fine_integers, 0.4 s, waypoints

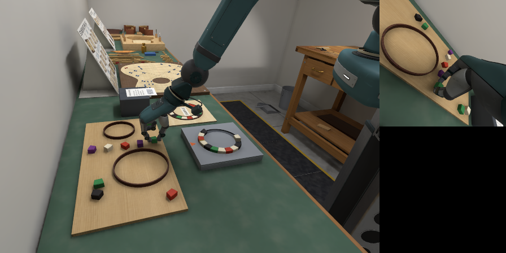R 639 237 33, 7 -11 -99, 85 52 0, 6, tips 15 30 124, 16 59 125, 6 44 67. Base. Camera 376 767 429, 23 -83 -51, -95 -31 6
63889,23671,3345,14785,26393,-984,604,1533,3049,12403,1594,5880,12523,639,4427,6701,0,0,0

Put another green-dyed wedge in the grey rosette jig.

57814,21622,7158,14750,26424,-1046,0,1633,3789,12223,1690,5222,12328,637,4428,6438,8,0,2
